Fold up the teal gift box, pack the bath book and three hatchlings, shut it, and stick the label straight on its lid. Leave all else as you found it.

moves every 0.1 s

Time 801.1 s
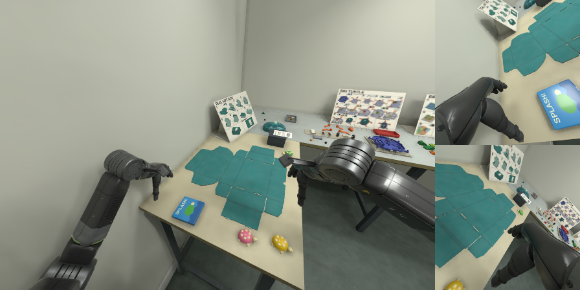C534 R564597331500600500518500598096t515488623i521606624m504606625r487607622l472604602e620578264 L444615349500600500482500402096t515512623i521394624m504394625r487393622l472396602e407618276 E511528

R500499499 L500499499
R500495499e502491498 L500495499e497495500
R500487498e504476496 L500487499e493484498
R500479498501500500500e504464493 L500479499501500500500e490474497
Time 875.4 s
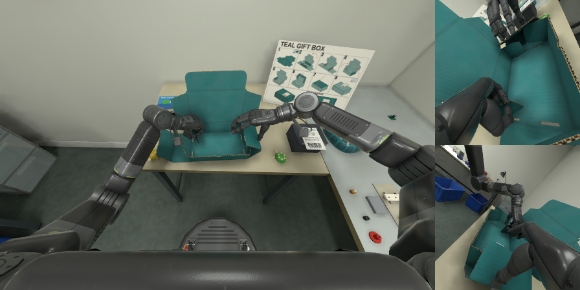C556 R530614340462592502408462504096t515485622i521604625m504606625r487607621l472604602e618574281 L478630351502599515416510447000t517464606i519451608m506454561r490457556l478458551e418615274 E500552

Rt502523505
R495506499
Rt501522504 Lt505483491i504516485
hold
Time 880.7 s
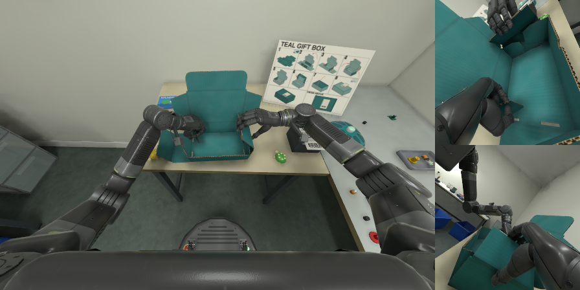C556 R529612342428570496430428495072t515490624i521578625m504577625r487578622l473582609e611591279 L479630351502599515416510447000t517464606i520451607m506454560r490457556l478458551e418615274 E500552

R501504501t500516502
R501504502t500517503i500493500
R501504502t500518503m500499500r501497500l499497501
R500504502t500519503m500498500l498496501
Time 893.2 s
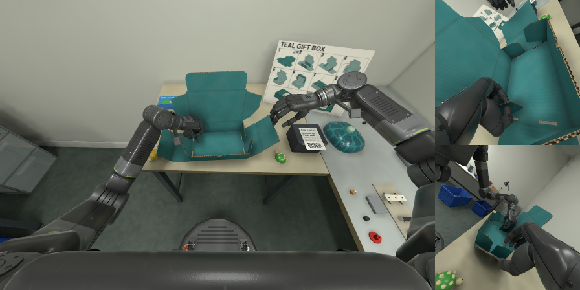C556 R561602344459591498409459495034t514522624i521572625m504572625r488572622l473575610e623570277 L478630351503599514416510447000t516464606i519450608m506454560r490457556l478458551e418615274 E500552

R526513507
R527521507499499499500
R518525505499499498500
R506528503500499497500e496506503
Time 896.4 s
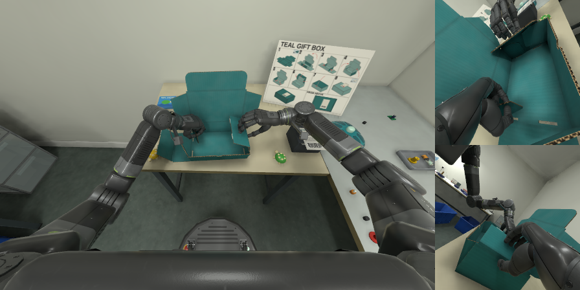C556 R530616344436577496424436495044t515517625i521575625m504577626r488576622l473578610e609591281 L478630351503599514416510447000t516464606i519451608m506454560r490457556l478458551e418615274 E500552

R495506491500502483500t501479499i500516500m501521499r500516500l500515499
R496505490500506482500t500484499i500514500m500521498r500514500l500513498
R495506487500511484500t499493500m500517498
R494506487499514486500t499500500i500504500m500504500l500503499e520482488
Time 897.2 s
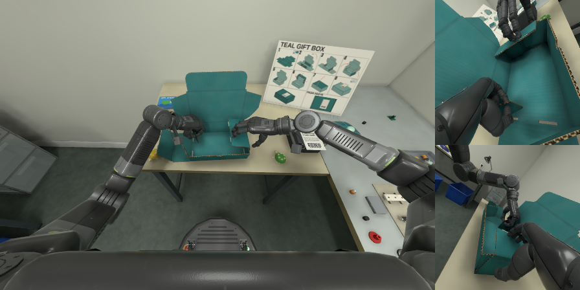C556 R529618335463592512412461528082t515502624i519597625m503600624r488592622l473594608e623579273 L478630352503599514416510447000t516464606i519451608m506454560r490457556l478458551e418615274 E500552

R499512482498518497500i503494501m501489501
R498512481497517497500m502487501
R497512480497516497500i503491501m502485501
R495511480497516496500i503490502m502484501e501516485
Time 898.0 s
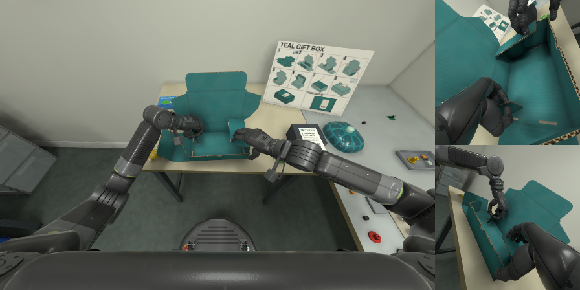C556 R525618327471591530438459567073t515502624i521589625m504590625r488592622l473594608e624588261 L478630352503599514416510447000t516464606i519451608m506454560r490457556l478458551e418615275 E500552

R491513513496507496500
R495515518
R497516520495502495500i501503501m500498500
R498517516i501507500m500507500
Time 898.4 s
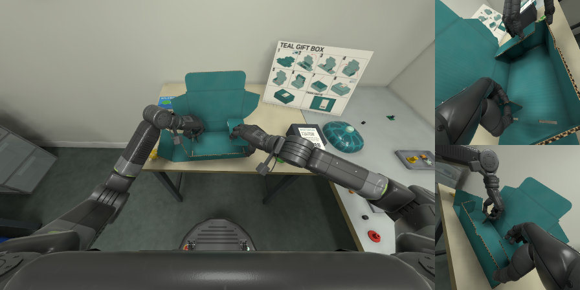C556 R523618332473591530440459569070t517497624i523586626m506578622r488592622l473594608e620592266 L478631353503599513416510447000t516464606i519450608m506454560r490457556l478458551e418615276 E500552

R501516510t498505501i500505500m499510502
Rt498506501i499504500m499512503
Rt498507501i499504500m498513504
Ri499503500m498514504
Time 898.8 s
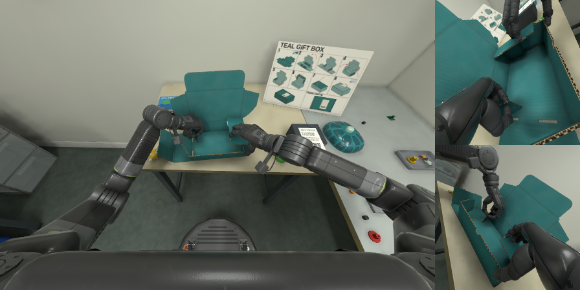C556 R523618333474592530440460570075t517499624i522591626m504587622r488592622l473594608e620592266 L478631353503599513416510446000t516464606i519450608m506454560r490457556l478458551e418615276 E500552

R502511504499503499500t497507501i498502500m498512504
R503508501503506502500m499511504
R505504499506508504500t497508501
R506499498508509505500t499507500i499496500m501496500r500496500l500497501
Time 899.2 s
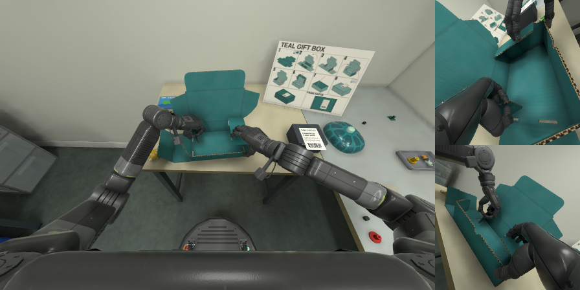C556 R525619331472588538448452571078t515503625i521594625m503599627r488592622l473594608e620596260 L478630352503599514416510446000t516464606i519451608m506454560r490457556l478458551e418615275 E500552

R506496497509509506500t500517500i499490501m501490499
R505494496509509506500t502527498i500484501m501487499
R504495497507507504500m500491499
Rt501511498i500488499m500490499r500499500l500499501
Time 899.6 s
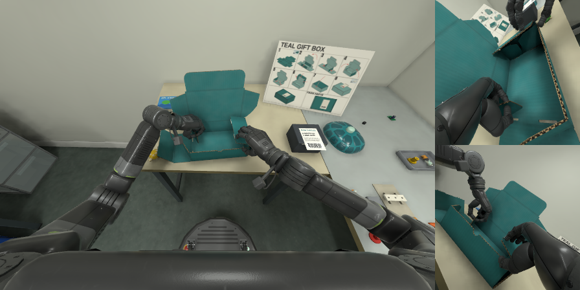C556 R526616329470581551460441570039t517528624i521580626m504585625r488588622l473591609e619603250 L478630352503599514416510446000t516464606i519450608m506454560r490457556l478458551e418615274 E500552

R501501502t499504498i500490498m500488499r500493500l500493501
R501501502500500500500t499498500i500493499r500488500l500487501
R500501502t499496500i500497499r500485500l500486500
Rt499491502i500505501m500503501r500494500l499493499
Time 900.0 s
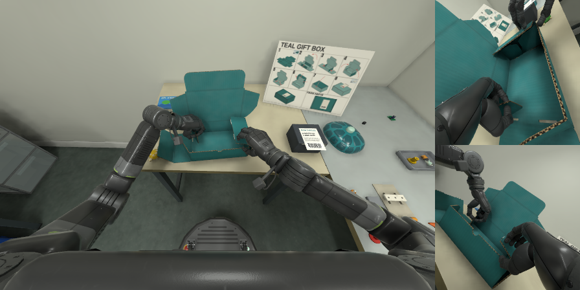C556 R526616330470580551460440570033t516526623i521574625m504574625r488574622l473575610e619603249 L478630352503599514416510446000t516464606i519450608m506454560r490457556l478458551e418615274 E500552

Rt499479502i500516501m500516501r500516500l499517497
Rt499482501i500512501m500513501r500514500l499517498
Rt500495500i500500499m500500499r500502499l500503499
Rt500497499i501500499m500499500r500499499l501499501
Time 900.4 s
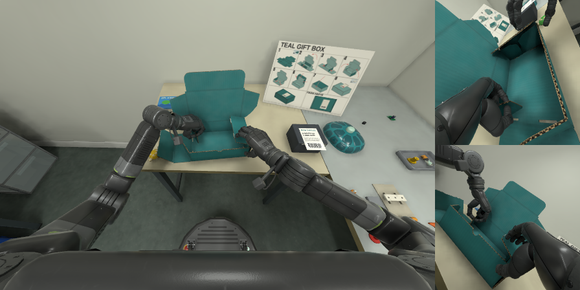C556 R526616330470580551460441570059t515510625i521584626m504584625r488584622l472587609e618603249 L478630352503599514416510446000t516464606i519450608m506454560r490457556l478458551e418615274 E500552

Rt500493499i501507499m500506500r500506500l501502500
R500501501i501509499
Ri500508500l500504498
Ri500504500
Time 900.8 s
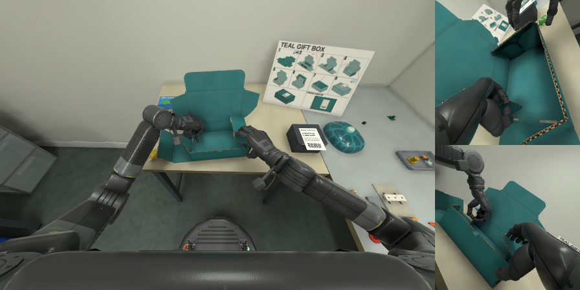C556 R526616330470580551460441570076t515502624i521595625m504592625r487592622l473590609e618603249 L478630352503599514416510446000t516464606i519450608m506454560r490457556l478458551e418615274 E500552

Ri500502500
hold
R500501501499498500500i500499500
R501502501497493498500
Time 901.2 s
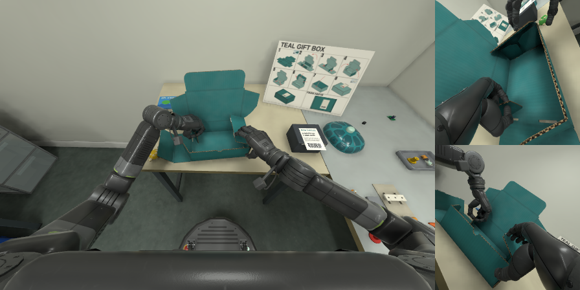C556 R526617329469581550458441569077t515502624i521595625m504592625r488592622l473590609e619603249 L478630352503599514416510446000t516464606i519450608m506454560r490457556l478458551e418615274 E500552

R502502502495487496500i500498500
R503503502493484494500i500497501
R503503502493484495500i500496501
R503503501494484495500
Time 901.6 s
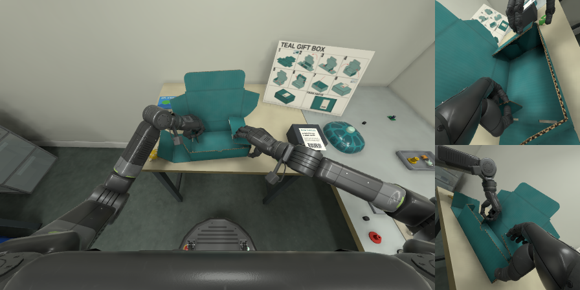C556 R527618329466587536440450563076t515502624i521594625m504592625r488592622l473590609e626589257 L478630352503599514416510446000t516464606i519450608m506454560r490457556l478458551e418615274 E500552

R504503501495483495500i500496500
R504502502495483496500i500496500
R505502503496483497500
R504502503497485497500
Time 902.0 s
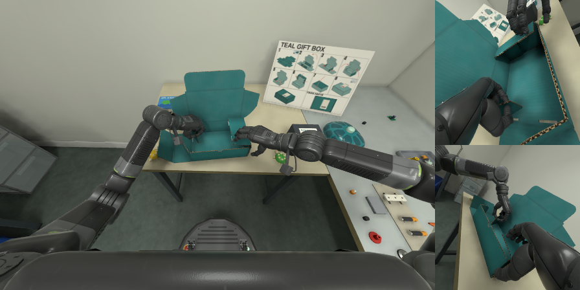C556 R529619329464590523424457549075t515502624i521591625m504593625r488592622l473590609e629573265 L478630352503599514416510446000t516464606i519450608m506454560r490457556l478458551e418615274 E500552

R505502504498487497500
R503502504498487497500i500499500
R502502506498484498500
R500501509498482498500
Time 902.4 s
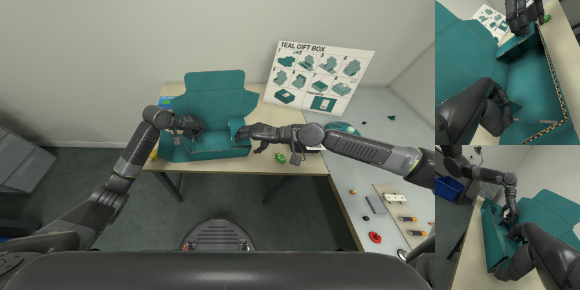C556 R531620331463592514414461533075t515502624i521591625m504593625r488592622l473590609e628568270 L478630352503599514416510446000t516464606i519450608m506454560r490457556l478458551e418615274 E500552

R498501513499482498500
R497500513499484498500i500501500m500499500
R498500509
Rm500499500
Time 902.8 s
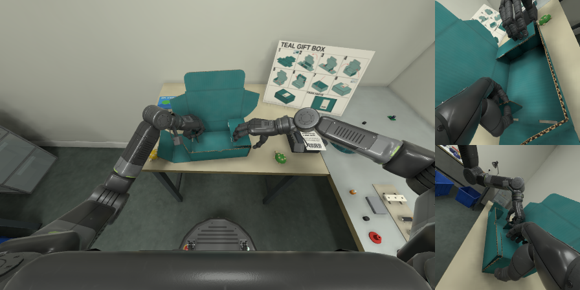C556 R530620334463593506409463518075t515502624i521591625m504592625r488592622l473590609e623572276 L478630351503599514416510446000t516464606i519450608m506454560r490457556l478458551e418615274 E500552

R500500501500500500500i500501500
hold
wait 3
R500501501
hold
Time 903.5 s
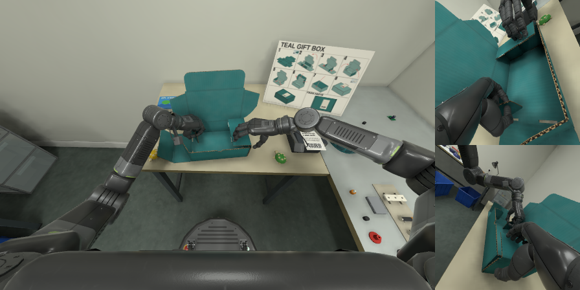C556 R530620334463593506409463518075t515502624i521592625m504592625r488592622l473590609e623573276 L478630352503599514416510446000t516464606i519450608m506454560r490457556l478458551e418615274 E500552

R501501501
hold
R500501501
hold
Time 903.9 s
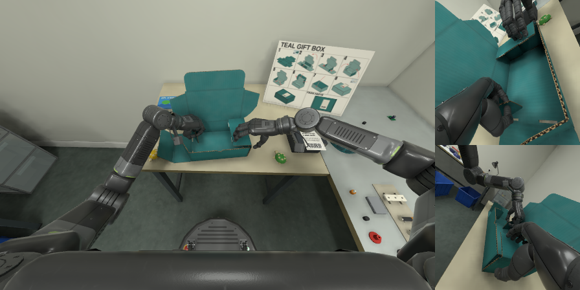C556 R530620334463593506409463518075t515502624i521592625m504593625r488592622l473590609e623573275 L478630352503599514416510446000t516464606i519450608m506454560r490457556l478458551e418615274 E500552

Rt500503500i500498500m500497500r500499500l499499500
R498501506500496500500t500509500i500492500m500493500r500493500l499493500
R495501513500492500500t500514500i500488500m500488500r500489500l499490500
R494501517500489500500t500513500i500488500m500488500r500489500l499491499
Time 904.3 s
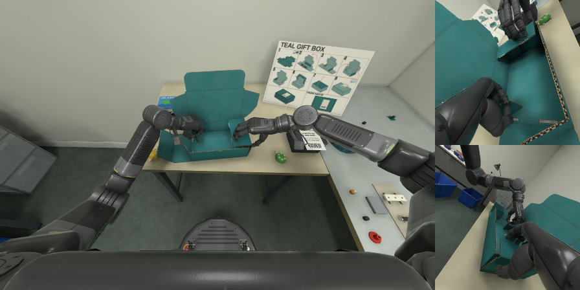C556 R530620336463593504408462513060t515510624i521584625m504586625r488585622l473582610e621574278 L478630352503599514416510446000t516464606i519450608m506454560r490457556l478458551e418615274 E500552

R495500517500488501500t500511500i500488500m500488500r500488500l500497500
R496500516500488501500t500497500i500495500m500489500r500495500l500495500
R496500515500487501500i500495500m500495500r500495500
R497501513500489501500t500504500i500498500m500501500r500495500l500496500e483502517
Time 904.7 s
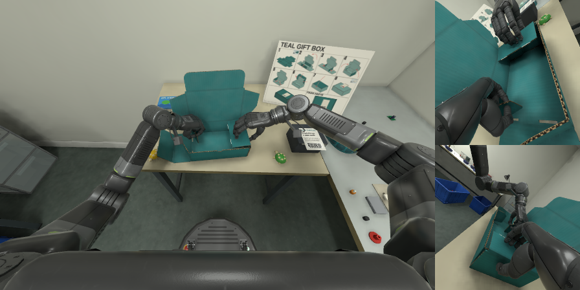C556 R528620342461592498408461496048t515511624i521574625m505574625r488575622l473575609e613577286 L478630352503599514416510446000t516464606i519450608m506454560r490457556l478458551e418615274 E500552

R500501511500493502500t500510500i500497500m500502500e487501513
R501501508500496502500t500510499i500497499m500499499r500497500l500498500
R501501506500499503500i500495499r500498500l500498500
R501501505500500503500t498507499i500494499m500497500r500498500l500497500
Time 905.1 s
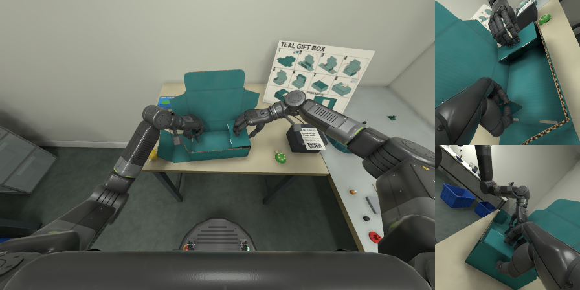C556 R528620345458591495410458490043t517516624i521573625m505575624r488570622l473573609e609578289 L478630351503599514416510446000t516464606i519450608m506454560r490457556l478458551e418615274 E500552

R501501505
R500501503500500501500r500498500l500498500
Rt498506500i500495500m500499500l500498500
hold
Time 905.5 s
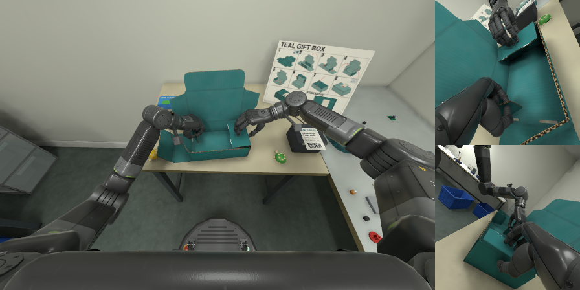C556 R529620346456590494411456490039t517517624i521571625m505573625r488568622l473570609e609579289 L478630351503599514416510446000t516464606i519450608m506454560r490457556l478458551e418615274 E500552

Rm500499500r500499500
R499501502500500500500i499495499
hold
hold
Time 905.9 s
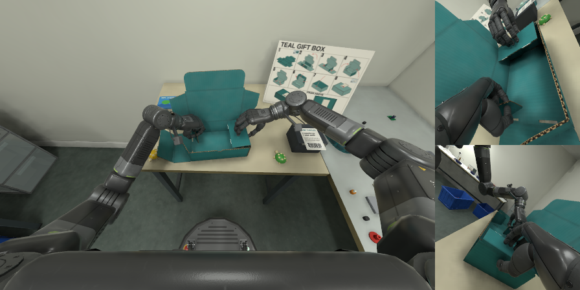C556 R529620346456590494411456490038t517518625i521570625m505572625r488567622l473569609e609579289 L478630352503599514416510446000t516464606i519450608m506454560r490457556l478458551e418615274 E500552

R494502502501501493500i500496499 L501510498
R490503502504501486500t497506499 L501509498
R489506502508502483500r500499499 L501508498
R491510501511503485500 L501507498
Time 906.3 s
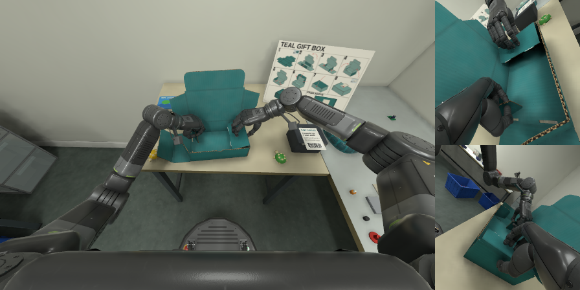C556 R527622347473596502404473489038t516517624i521568625m505572625r488567621l473569609e608575291 L478630351503599513416510446000t516464606i519450608m506454560r490457556l478458551e418615274 E500552

R494513499514504489500i500499500 L501506498
R495514498517504493500t498508499e512495491 L501504498
R496512497519503497500t499509499e513497489 L501503498
R497511497519503499500t501510499i500499500m500499500 L501502498
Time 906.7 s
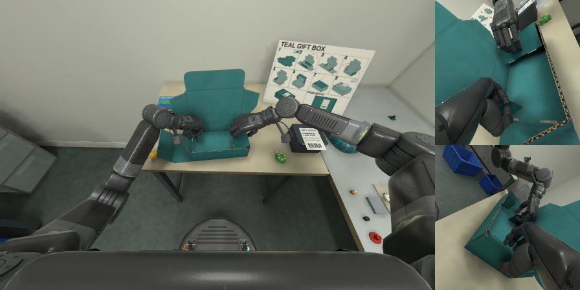C556 R527626347482595526402484489038t514517624i521567625m505572625r488566621l473569609e613572288 L478630351503599513416509446000t516464606i519450608m506454560r490457556l478458551e418615274 E500552

R497511496519503501500t501511499i500498500 L501501498
R496510496518502501500t501512498i500497499 L501500498
R496506496512501501500t502512498m500499499
Rt502510499i500499500 L501500498
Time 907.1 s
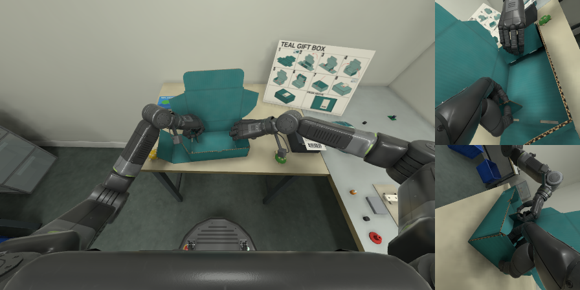C556 R527629347483588545401487489034t513519624i521566624m505571624r488566621l473569609e617573283 L478630351503599512416509446000t516464606i519450608m506455561r490457556l478458551e418615274 E500552

Rt503509499
hold
Rt504509499m499501501
R497502498503500502500t504517497i499495499m500499500r500499500
R499503497508501504500t505519496i499494498m500498499
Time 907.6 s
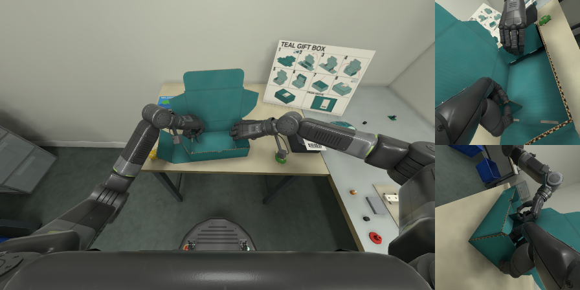C556 R527629347482586548402486489032t513520624i521565624m504570624r488566621l473569609e617573283 L478630351503599512416509446000t516464606i519450608m506455561r490457556l478458551e418615274 E500552

R501504496512502505500t505522496i500492498m500495499l500498500
R500504496513502505500t505521496i500492498m500495500r500499500l500497500
R499504496514502505500t505519496i500491498m500496500l500497500
R499504497514502506500t505519495i499489497r500498500
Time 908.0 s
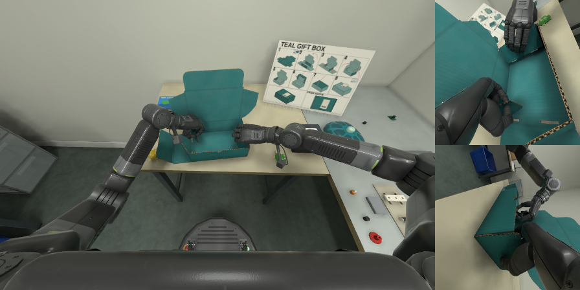C556 R528630348479574564402482489023t513526623i521564624m504565624r488565621l473566609e621576277 L478630351503599512416509446000t516464606i519450608m506455561r490457556l478458551e418615274 E500552

R499504497511501506500t505521494i499487496m500496499l500497500
R500504498505501505500t506521494i499486496r500498500
R501503499t507522494i500485496r500498500l500498500
R501503500t508523493i500483495m500496499l500498500
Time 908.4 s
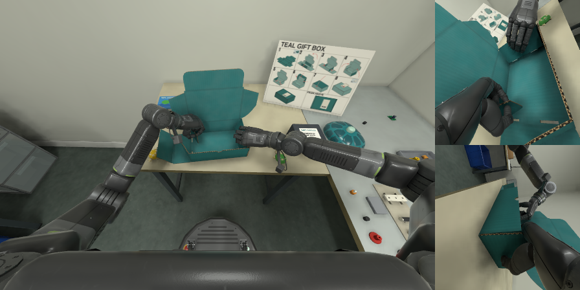C556 R530630348477568569403478489018t512530623i521563625m504563624r488562621l473563609e622577274 L478630351503599512416509446000t516464606i519450608m506455561r490457556l478458551e418615274 E500552

R501503500t508523493i499482494m500494499r500498500l500498500
R501503499t508524492i499480493m500493498r500498499l500497500
Rt509524491m500493497r500497499
R500502500500500501500t509524490i499480492m500493497r500496499
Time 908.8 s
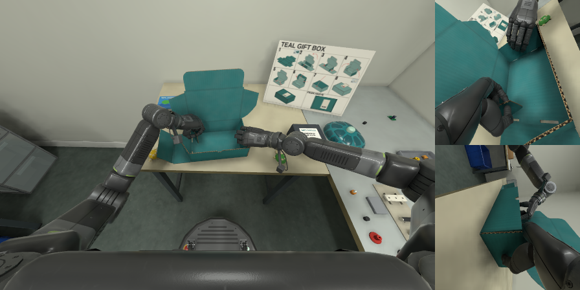C556 R530631348476568569403478489013t512533622i523560625m504561624r488561621l473561609e623577274 L478630351503599512416509446000t516464606i519450608m506455561r490457556l478458551e418615274 E500552

Rt510525490m500493497l500498499
hold
hold
Rt506512500i498487495m501488494r501487494
Rt506515499
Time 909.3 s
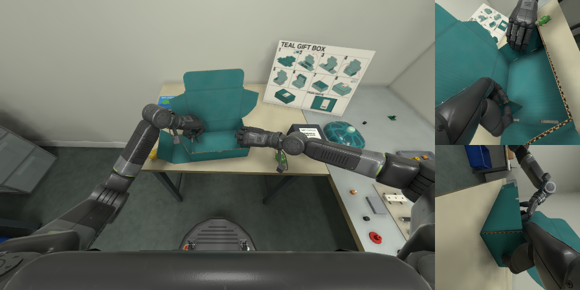C556 R530630348476568569403478489012t512533623i523559625m504560623r487560621l473560609e623577274 L478630351503599512416509446000t516464606i519450608m506455561r490457556l478458551e418615274 E500552

Rt507516497r501489495l500498500
Rt507520495i498490496m500492495r501492497
Rt506520496r501493497
Rt506519496m500492496
Ri499489495
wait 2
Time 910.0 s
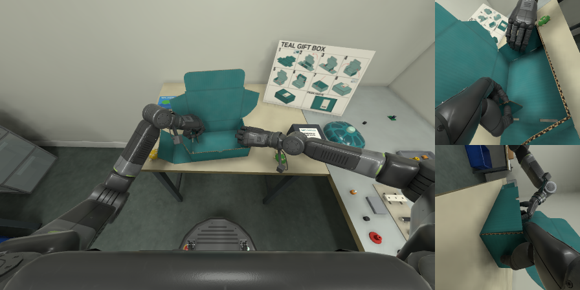C556 R530631348476568569403478489013t512530626i522558624m504558622r487558620l473559609e623577274 L478630351503599512416509446000t516464606i519451608m506454561r490457556l478458551e418615274 E500552

R499503498499500502500
R499505498499500503500
R499507498499500503500
R499509498
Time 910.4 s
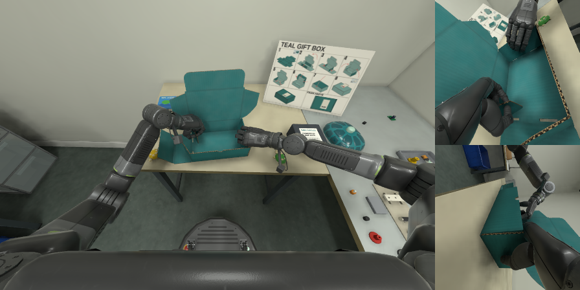C556 R530631348475567569404476489013t512530626i522557624m504558622r487558620l472559609e623579273 L478630351503599512416509446000t516464606i519451608m506454561r490457556l478458551e418615275 E500552

R499511498
R499513498499500500500
R499515498499500497500
R498516498500500494500e497491511
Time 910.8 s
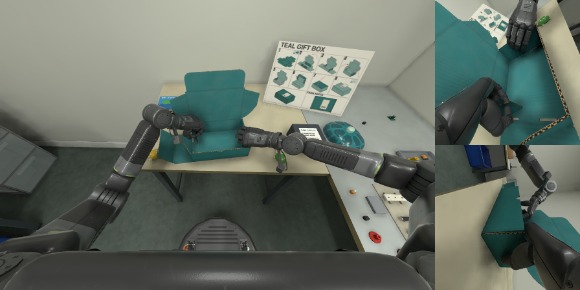C556 R531632349477568569403479489008t511531626i521554623m504556621r487557619l472560609e623578275 L478630351503599512416509447000t516464606i519451608m506454561r490457556l478458551e419615275 E500552

R496517496501499493500t507517497i499491496e495503506
R496518496501499493500i499491496m500494497
R497518497500499495500t506515498i499492496m501493496
Ri499492495m501493495
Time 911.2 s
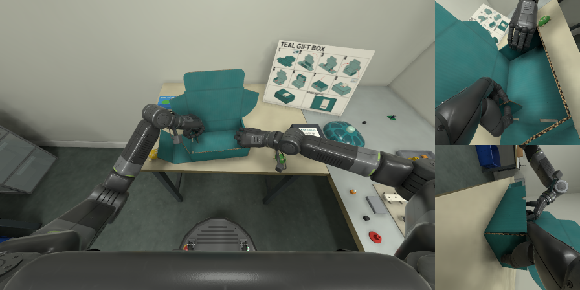C556 R530633348484571569401488489005t511530627i521550621m505552619r488554618l473559609e621578276 L478630351503599512416509446000t516464606i519451608m506454561r490457556l478458551e418615275 E500552

Rt506516497i499491495m501493495r501495498
hold
hold
R500511498502500502500t506525493i501508504m499509506r499506503
R501509498502500504500t507538486i500502502m499506505r499505503
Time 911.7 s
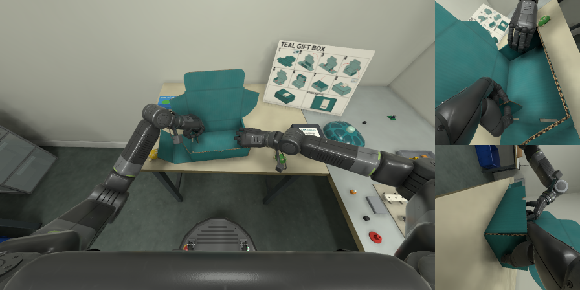C556 R530633348483571568401487489007t510532627i520552622m505555622r488556620l473559609e621578276 L478630351503599512416509446000t516464606i519451608m506454561r490457556l478458551e418615275 E500552

R500507498502500505500t509547478i500495498m499502502r500502502
R499505498502499505500t509545479m500497499
R499502497502498506500t509543480r500497499l500498500
R498500497503498506500e502490502
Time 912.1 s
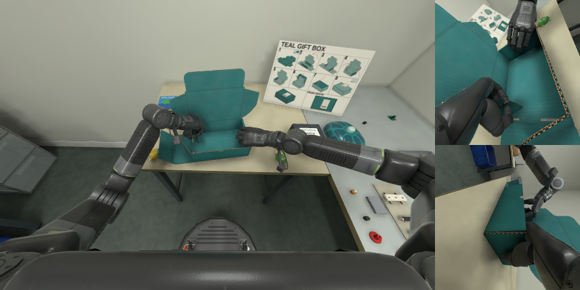C556 R532633349481571568402483491004t510536626i521553623m505557623r487559621l473562610e623575276 L479630350503599512416509447000t516464606i519451608m506454561r490457556l478458551e419615275 E500552

Rt508540481i500491496r500495498
Rl499495499
Ri499491496r501495498
R493501494503498504500
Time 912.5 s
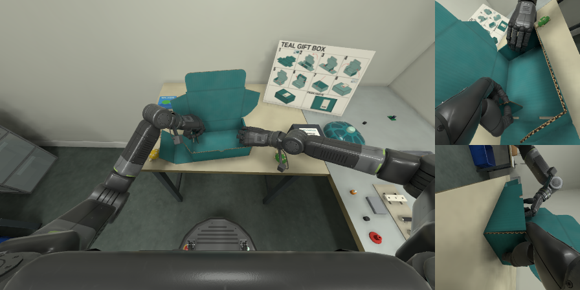C556 R533633349481571568402482491004t511536626i521553623m505557623r488559621l473561610e623574276 L479630350503599512416509447000t516464606i519451608m506454561r490457556l478458551e419615274 E500552

hold
hold
hold
hold
R493502494
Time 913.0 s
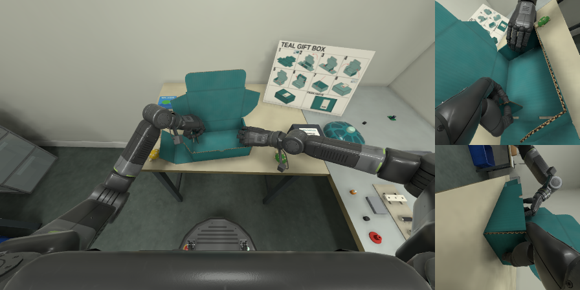C556 R533633349481571568402481492004t511536626i520553623m505557623r488559621l473562610e623574276 L479630351503599512416509447000t516464606i519451608m506454561r490457556l478458551e419615275 E500552

R493504494
R493506494
R493508494
R493510493t509541480i500492496r500496499l499496499
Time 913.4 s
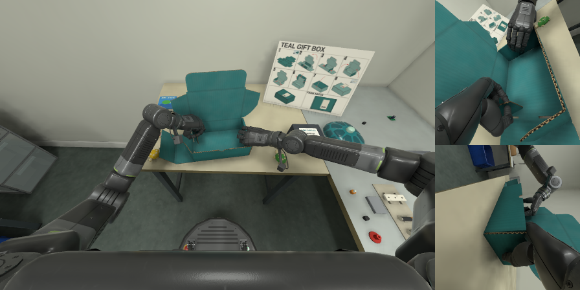C556 R533633350480571568402481492004t510536626i520553623m505557623r488559621l473562610e623573277 L479630351503599512416509447000t516464606i519451608m506454561r490457556l478458551e419615275 E500552

R493512493
R493513493
R492515493504497502500
R491515492504497500500e497525490
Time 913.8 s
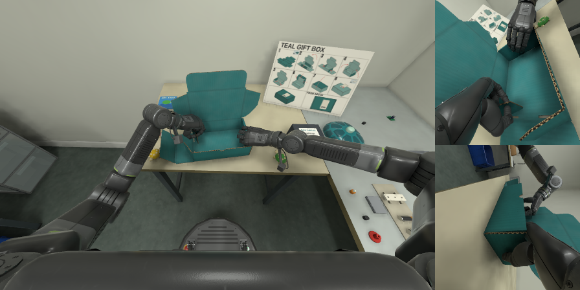C556 R533633351481571568402482491004t510536626i521554623m505557623r488559622l473562610e623573278 L479630351503599512416509447000t516464606i519451608m506454561r490457556l478458551e419615276 E500552

R491515493504497497500e497529488
R491516492503498497500
R491516493505496495500
R492515494505497493500
